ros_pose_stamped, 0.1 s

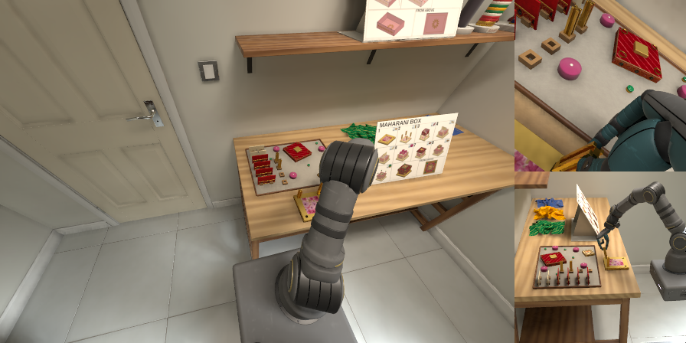R 406 -251 76, -18 22 -96, 98 -3 -19, 3, tips 13 28 104, 13 48 106, 6 37 53. Base. Camera 16 140 681, 65 -15 -75, -23 -97 0
pose: {position: {x: 0.4062, y: -0.2508, z: 0.0761}, orientation: {x: -0.719, y: -0.680, z: -0.011, w: 0.143}}
gripper: {position: 0.0028}
thumb: {thumb_x: 0.0128, thumb_y: 0.0275, thumb_z: 0.1043}
index: {index_x: 0.0132, index_y: 0.0485, index_z: 0.1058}
middle: {middle_x: 0.0055, middle_y: 0.0375, middle_z: 0.0532}
base: {forward: 0.0000, left: 0.0000, turn_left: 0.000}

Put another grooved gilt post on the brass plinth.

pose: {position: {x: 0.4056, y: -0.2496, z: 0.0723}, orientation: {x: -0.722, y: -0.684, z: -0.009, w: 0.102}}
gripper: {position: 0.0000}
thumb: {thumb_x: 0.0139, thumb_y: 0.0369, thumb_z: 0.1015}
index: {index_x: 0.0146, index_y: 0.0392, index_z: 0.1027}
base: {forward: 0.0000, left: -0.0001, turn_left: 0.000}
